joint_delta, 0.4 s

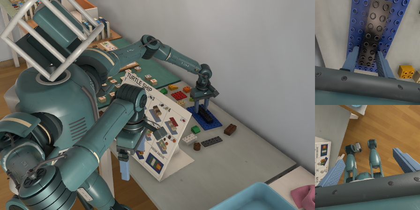R joints 117 40 -87 120 -62 97 -98, 330 -123 1112, 0 0 -100, 0 -100 0, 110. L joints 81 74 -116 57 -72 60 -71, 388 639 788, 0 0 -100, -76 -65 0, 40. Torso joints 386. Base. Camera 602 -789 1795, -24 79 -57, 95 30 1

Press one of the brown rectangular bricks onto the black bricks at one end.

R500500500500500500500500 L534526512529476529619505 B500500500
